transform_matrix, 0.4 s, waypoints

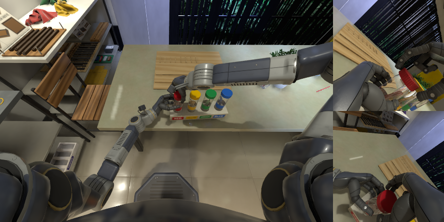R 506 -61 181, 0 -1 -100, 91 42 -1, 60, tips 15 9 124, 24 84 126, 6 84 126, -10 39 64, -22 39 57. L 511 -58 123, 5 -100 0, -100 -5 -2, 41, tips 15 -17 124, 21 -73 125, 4 -73 126, -12 -74 121, -27 -69 109. Base. Head 0 57. Camera 102 -1 670, 54 0 -84, 0 -100 0
right matrix: -0.419 0.908 -0.002 0.506 0.908 0.419 -0.009 -0.061 -0.007 -0.005 -1.000 0.181; gripper: 0.060; thumb: 0.015 0.009 0.124; index: 0.024 0.084 0.126; middle: 0.006 0.084 0.126; ring: -0.010 0.039 0.064; little: -0.022 0.039 0.057
left matrix: -0.016 -0.998 0.052 0.511 -0.002 -0.052 -0.999 -0.058 1.000 -0.016 -0.001 0.123; gripper: 0.041; thumb: 0.015 -0.017 0.124; index: 0.021 -0.073 0.125; middle: 0.004 -0.073 0.126; ring: -0.012 -0.074 0.121; little: -0.027 -0.069 0.109
base: 0.000 0.000 0.000
head: 0.000 0.999

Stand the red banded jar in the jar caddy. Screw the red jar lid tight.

right matrix: -0.774 0.634 0.000 0.508 0.634 0.774 -0.003 -0.061 -0.001 -0.002 -1.000 0.182; thumb: 0.016 0.009 0.124; index: 0.024 0.085 0.126; ring: -0.010 0.040 0.065; little: -0.021 0.039 0.059
left matrix: -0.013 -0.998 0.054 0.511 -0.003 -0.054 -0.999 -0.057 1.000 -0.014 -0.003 0.120; gripper: 0.026; thumb: 0.015 -0.056 0.111; index: 0.020 -0.052 0.119; middle: 0.005 -0.061 0.122; ring: -0.012 -0.070 0.121; little: -0.027 -0.068 0.109
head: -0.001 0.997
